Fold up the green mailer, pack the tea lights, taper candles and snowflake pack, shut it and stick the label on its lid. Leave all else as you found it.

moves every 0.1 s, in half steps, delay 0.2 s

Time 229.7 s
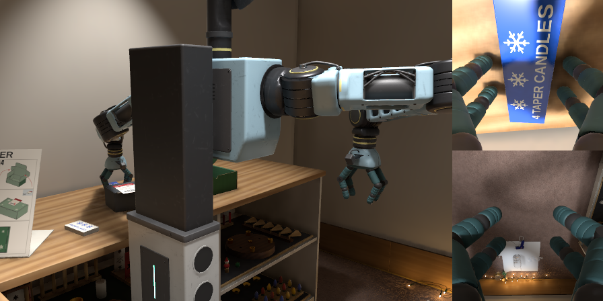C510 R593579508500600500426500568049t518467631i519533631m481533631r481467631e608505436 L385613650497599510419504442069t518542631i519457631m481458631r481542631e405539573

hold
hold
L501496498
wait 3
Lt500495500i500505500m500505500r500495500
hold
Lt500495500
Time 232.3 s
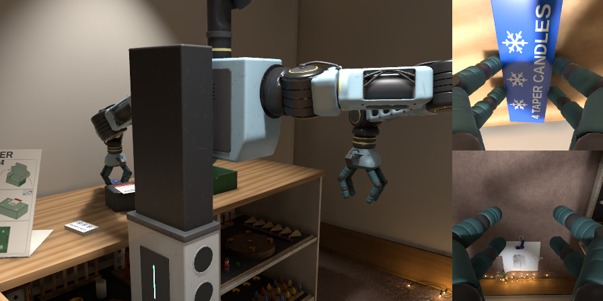C510 R593579508500600500426500568049t518467631i519533631m481533631r481467631e608505436 L385608650497599510418504442044t518529630i519469631m481469631r481530631e404538572

L545416453497532501500e471498445
L563422429496546502500e472506429
L575432408494558501500e474510416
L578444389493566503500e472498407
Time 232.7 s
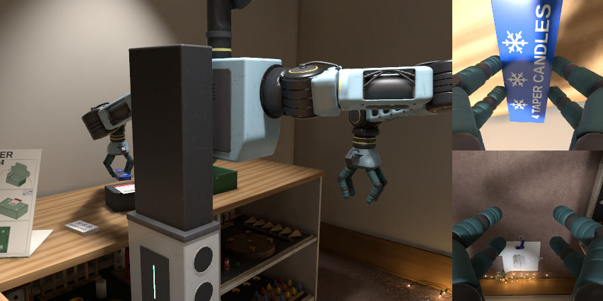C510 R593579508500600500426500568049t518467631i519533631m481533631r481467631e608505436 L390597646498599510413503451044t518529630i519469631m481469631r481530631e399536565

L578454379493570503500e465466405
L581464374492570502500e460430409
L588470378493570500500e461402424
L600478389491566499500e470400447
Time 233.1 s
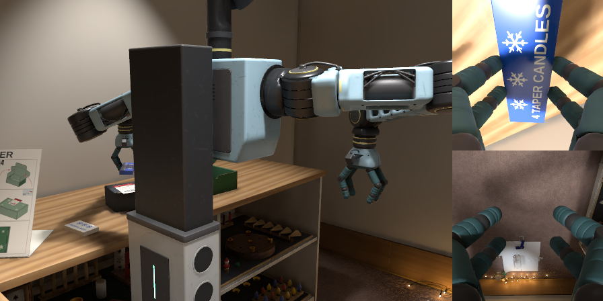C510 R593579508500600500426500568049t518467631i519533631m481533631r481467631e608505436 L405585627499600508400499491044t518529630i519469631m481469631r481530631e394536549

L613484402491564499500e483424475
L626488422491560499500e493456510
L637492444493554500500e497482544
L644494468494548498500e506492585
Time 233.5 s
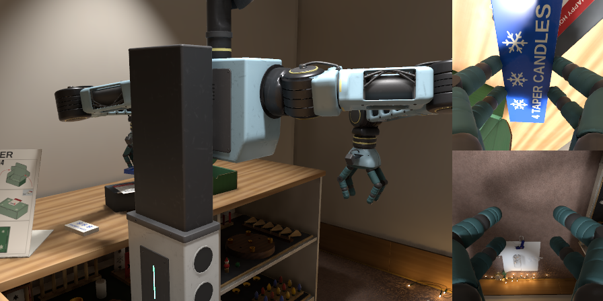C510 R593579508500600500426500568049t518467631i519533631m481533631r481467631e608505436 L422581608500600505405498530044t518529630i519469631m481469631r481530631e389520538

L647494487496542499500e516496618
L646494503496536499500e532496644
L640492513497530501500
L622492518498524499500
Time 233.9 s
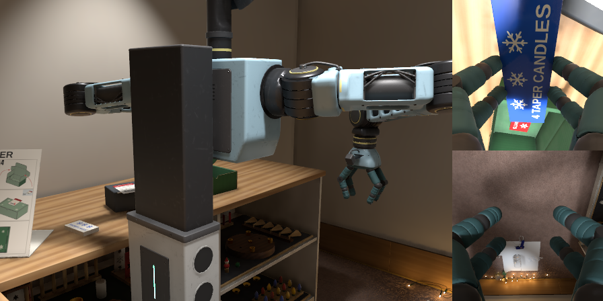C510 R593579508500600500426500568049t518467631i519533631m481533631r481467631e608505436 L447580603500600502417499556044t518529630i519469631m481469631r481530631e389517550

L600494518498518499500
L563496513
hold
hold
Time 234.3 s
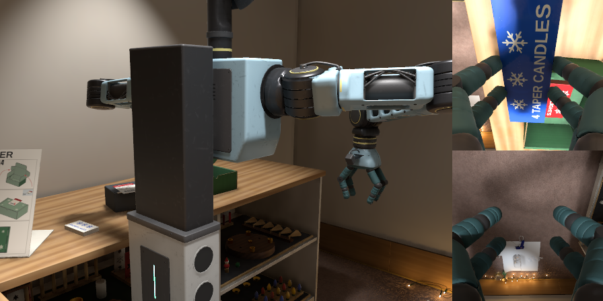C510 R593579508500600500426500568049t518467631i519533631m481533631r481467631e608505436 L468579607499600500426499567044t518529630i519469631m481469631r481530631e398514574

L501498498
hold
hold
B501499504
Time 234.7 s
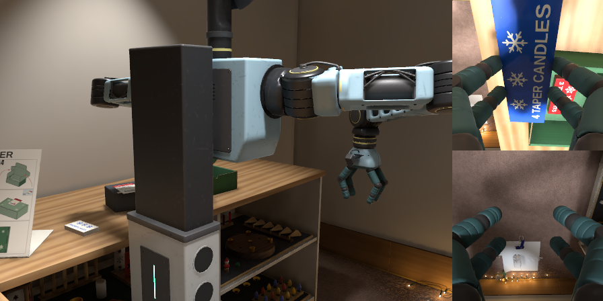C510 R593579508500600500426500568049t518467631i519533631m481533631r481467631e608505435 L470579607500600500426500567044t518529630i519469631m481469631r481530631e400513578

B504496510
B507494517
L501498498 B509491524
B512489531
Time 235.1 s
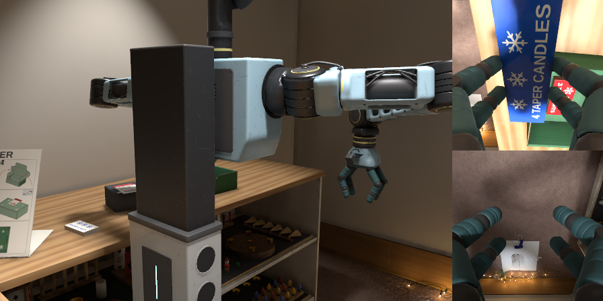C510 R594579510500600500425500566049t518467631i519533631m481533631r481467631e610505437 L469579607500600500425500566044t518529630i519469631m481469631r481530631e400513577

B515487537
B517485543
B520483549
B522481555
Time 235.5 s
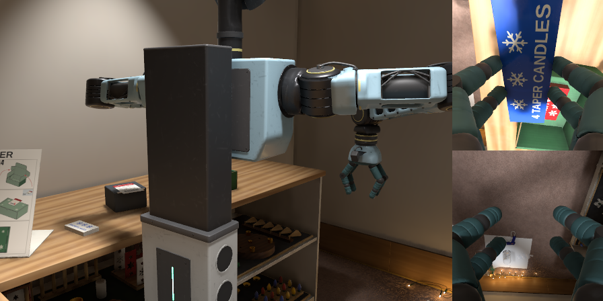C510 R598579522500600501419500559049t518467631i519533631m481533631r481467631e620505449 L465579605500600500419500558044t518529630i519469631m481469631r481530631e399513570

B524479560
B526477565
B528476569
B530475573
